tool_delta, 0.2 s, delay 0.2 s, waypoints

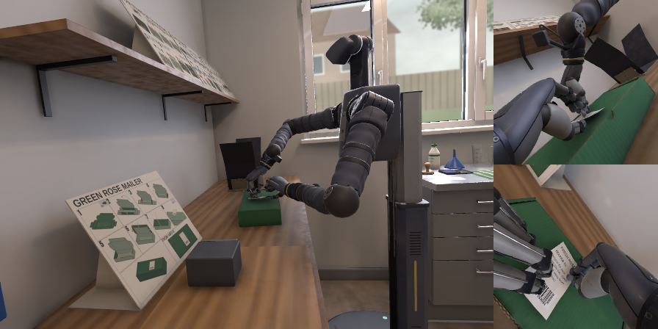R 18 314 1324, -1 100 0, -96 -1 -28, 0, tips 13 47 120, 22 45 124, 3 49 124, -13 51 122, -28 53 109. L 84 294 1267, -48 59 65, 35 81 -47, 21, tips 14 -26 124, 24 -62 126, 6 -62 125, -10 -41 63, -22 -40 58. Base. Camera 393, -1 13 99, 100 8 0

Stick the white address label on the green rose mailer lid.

R500498508501500500500t499493502i502506502m500501501r500500500 L496513482501500500510t501502500i500493500m500493500r500500502l501500501 B500500500
